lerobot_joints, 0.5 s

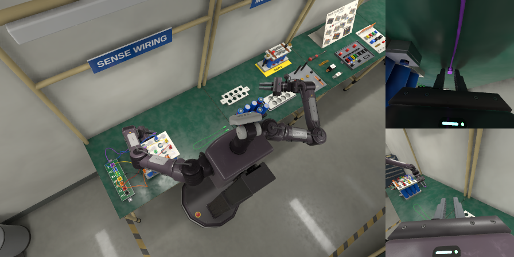R joints 111 129 -95 107 -64 52 -138, 347 -467 375, 66 67 -34, 71 -70 0, 18. L joints 66 40 -102 49 -45 46 17, 547 234 20, -1 -70 -72, 100 -1 0, 22. Torso joints 751. Base. Camera -119 422 1560, 33 -27 -91, -52 -85 7
{"right_j1.pos": 110.6, "right_j2.pos": 128.7, "right_j3.pos": -95.4, "right_j4.pos": 106.7, "right_j5.pos": -64.4, "right_j6.pos": 52.2, "right_j7.pos": -138.3, "right_grip.pos": 16, "left_j1.pos": 65.7, "left_j2.pos": 39.5, "left_j3.pos": -101.8, "left_j4.pos": 48.7, "left_j5.pos": -45.4, "left_j6.pos": 46.1, "left_j7.pos": 16.8, "left_grip.pos": 20, "t1.pos": 751.2, "forward.pos": 0.0, "left.pos": 0.0, "turn_left.pos": 0.0}

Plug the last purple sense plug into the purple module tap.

{"right_j1.pos": 110.6, "right_j2.pos": 128.7, "right_j3.pos": -95.5, "right_j4.pos": 106.7, "right_j5.pos": -64.4, "right_j6.pos": 52.2, "right_j7.pos": -138.3, "right_grip.pos": 16, "left_j1.pos": 65.7, "left_j2.pos": 39.4, "left_j3.pos": -101.8, "left_j4.pos": 48.5, "left_j5.pos": -45.5, "left_j6.pos": 46.1, "left_j7.pos": 16.8, "left_grip.pos": 0, "t1.pos": 751.2, "forward.pos": 0.0, "left.pos": 0.2, "turn_left.pos": 0.0}
